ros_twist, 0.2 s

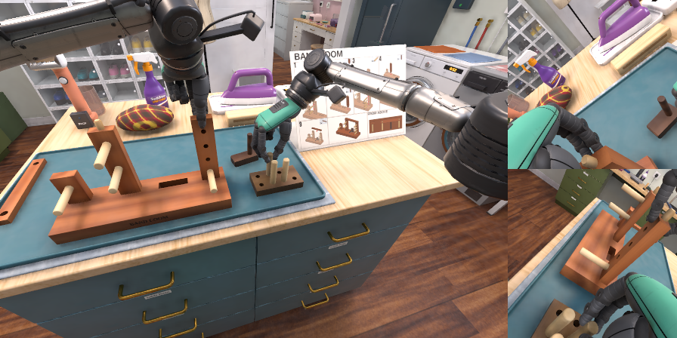R 580 -79 87, -9 3 -100, -20 98 4, 6, tips 15 37 124, 24 57 125, 6 57 125, -10 40 63, -21 40 57. L 569 72 199, 0 -1 -100, -98 -21 0, 14, tips 14 -31 124, 23 -60 125, 5 -60 125, -10 -43 56, -22 -42 51. Base. Head -4 33. Camera 144 -6 416, 76 -6 -65, -7 -100 1

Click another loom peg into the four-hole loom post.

right_twist: {linear: {x: -0.001, y: 0.008, z: 0.039}, angular: {x: 0.00, y: -0.09, z: 0.00}}
right_gripper: {position: 0.000}
right_thumb: {thumb_x: 0.000, thumb_y: 0.000, thumb_z: 0.000}
right_index: {index_x: 0.001, index_y: -0.005, index_z: -0.001}
right_middle: {middle_x: 0.001, middle_y: -0.008, middle_z: -0.004}
right_ring: {ring_x: 0.000, ring_y: 0.000, ring_z: -0.006}
right_little: {little_x: 0.001, little_y: -0.002, little_z: -0.006}
left_twist: {linear: {x: 0.000, y: 0.000, z: 0.000}, angular: {x: 0.00, y: 0.00, z: 0.00}}
left_gripper: {position: 0.000}
left_thumb: {thumb_x: 0.000, thumb_y: 0.000, thumb_z: 0.000}
left_index: {index_x: 0.000, index_y: 0.000, index_z: 0.000}
left_middle: {middle_x: 0.000, middle_y: 0.000, middle_z: 0.000}
left_ring: {ring_x: 0.000, ring_y: 0.000, ring_z: 0.000}
left_little: {little_x: 0.000, little_y: 0.000, little_z: 0.000}
cmd_vel: {linear: {x: 0.000, y: 0.000}, angular: {z: 0.00}}
head: {pan: 0.00, tilt: 0.00}
